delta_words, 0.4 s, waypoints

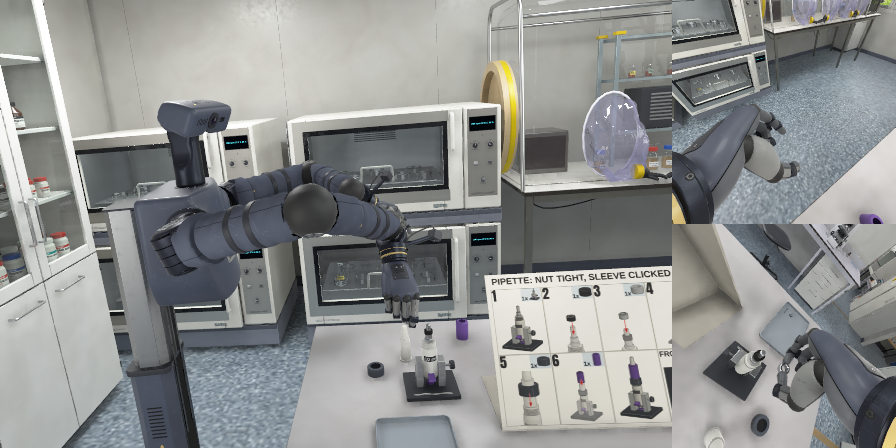R 118 495 990, -1 100 3, 9 3 -100, 6, tips 18 32 106, 18 60 108, 7 45 62, -10 42 56, -22 42 51. L 174 411 1412, 54 82 -19, -33 0 -94, 32, tips 15 -14 125, 15 -79 126, 6 -44 74, -9 -41 66, -21 -39 59. Base. Camera 1554, -2 25 97, 100 8 0

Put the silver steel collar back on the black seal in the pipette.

R right 9 up 7 near 10 ccw 2 close 6t500505497i501493497m500500500r500499501l500500500 L away 1 open 1t500500500i500500500m500500500r500500500l500500499 B500500500
